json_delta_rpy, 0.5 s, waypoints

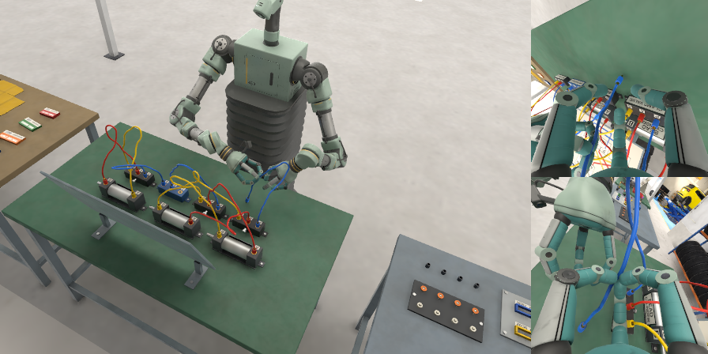R 468 189 185, 8 94 -34, 100 -9 0, 2, tips 0 -12 132, 7 5 132, -5 4 132. L 414 211 117, 21 -58 -79, -27 74 -61, 40, tips 0 28 146, 24 -14 146, -24 -14 146. Base. Camera 1389 613 1234, -64 -28 -71, -45 89 6

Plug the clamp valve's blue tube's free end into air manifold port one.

{"right": {"position": {"x": -0.3, "y": -0.9, "z": -0.6}, "rotation": {"roll": -0.1, "pitch": 0.3, "yaw": -0.5}, "grip": 0.00, "thumb": {"thumb_x": 0.0, "thumb_y": 4.0, "thumb_z": -2.8}, "index": {"index_x": -4.8, "index_y": -3.2, "index_z": -3.6}, "middle": {"middle_x": 3.0, "middle_y": -2.6, "middle_z": -2.9}}, "left": {"position": {"x": 31.3, "y": -17.9, "z": -30.0}, "rotation": {"roll": -3.0, "pitch": -2.0, "yaw": -17.9}, "thumb": {"thumb_x": 0.0, "thumb_y": -0.7, "thumb_z": -0.2}, "index": {"index_x": -0.4, "index_y": -0.7, "index_z": 0.0}, "middle": {"middle_x": 0.1, "middle_y": 0.1, "middle_z": 0.1}}, "base": {"forward": 0.0, "left": -0.2, "turn_left": 0.0}}
